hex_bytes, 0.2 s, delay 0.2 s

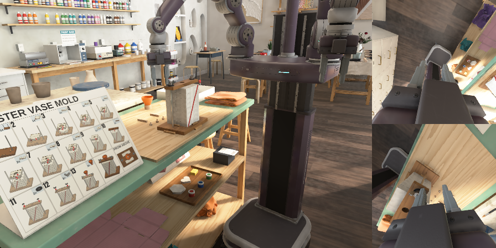R -114 206 1114, 1 100 -1, -97 1 -23, 42. L 434 151 795, 0 100 1, -94 0 35, 42. Base. Camera 1307, -1 34 94, 100 3 0

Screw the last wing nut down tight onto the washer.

7A07908028008008008D27FE8047FF8008008008D4800800800
